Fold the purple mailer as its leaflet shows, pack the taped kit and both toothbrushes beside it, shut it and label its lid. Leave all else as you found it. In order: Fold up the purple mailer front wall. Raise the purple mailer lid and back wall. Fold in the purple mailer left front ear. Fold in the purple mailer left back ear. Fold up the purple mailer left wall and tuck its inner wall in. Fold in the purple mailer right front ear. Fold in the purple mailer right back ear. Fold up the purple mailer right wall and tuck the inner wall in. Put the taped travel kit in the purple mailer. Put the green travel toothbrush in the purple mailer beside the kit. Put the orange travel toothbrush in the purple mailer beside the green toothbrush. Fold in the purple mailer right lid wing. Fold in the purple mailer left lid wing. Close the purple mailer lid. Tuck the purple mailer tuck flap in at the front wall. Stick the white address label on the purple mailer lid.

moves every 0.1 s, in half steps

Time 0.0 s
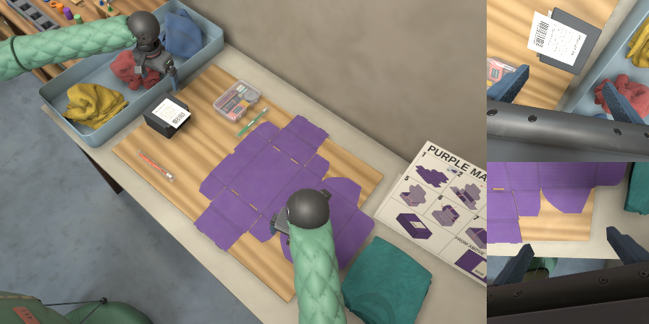C561 R532727321500600500589500454110e531697197 L432726453500600500411500546110e309686423

R497496499 L497498499
R497494499 L497494499
R497486499e503484510 L497486499e516496500
R496476497e503472510 L496476497e513486500
R496466497e501462511 L496466497e513476500
R496458497e501458511 L495458498e515470499
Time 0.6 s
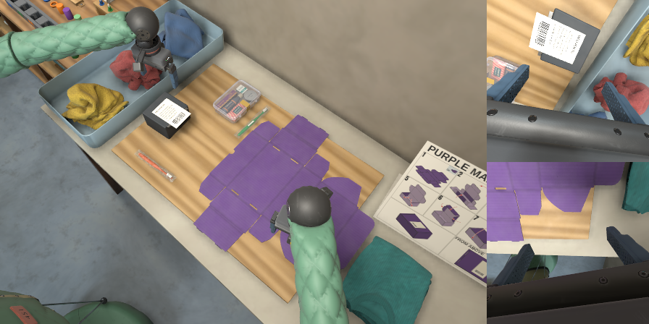C561 R532723321500600500589500454110e531693197 L432722453500600500411500546110e309681423

R497448499e502454512 L497448499e518466499
R497444499e502448512 L497448499e518462499
R497450499e502450512 L497452499e518464499
R497456499e501452511 L497456499e516466500
R497456499e501452511 L497456499e516466500
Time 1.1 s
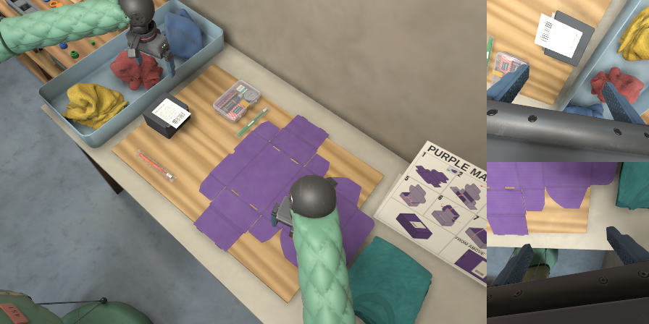C561 R532711321500600500589500454110e531682197 L432709453500600500411500546110e309670423

R497456499e501452511 L497456499e516466500
R497454499e502452512 L497454499e516466500
R497454499e501452511 L497456499e516464500
R497454499e501450511 L497456499e516464500
R496454497e501450511 L496454497e516464500
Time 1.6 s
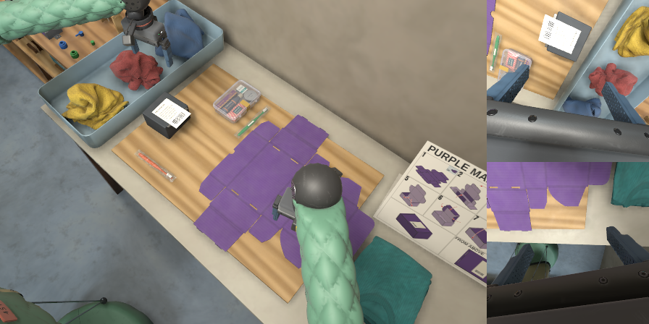C561 R532700321500600500589500454110e531670197 L432698453500600500411500546110e309659423

R496452497e501448511 L496452497e518464499
R496454500e502452512 L497456499e518466499
R496458500e502456512 L497460499e518470499
R497460499e502456512 L497460499e518470499
R497462499e503458510 L496462497e516472500
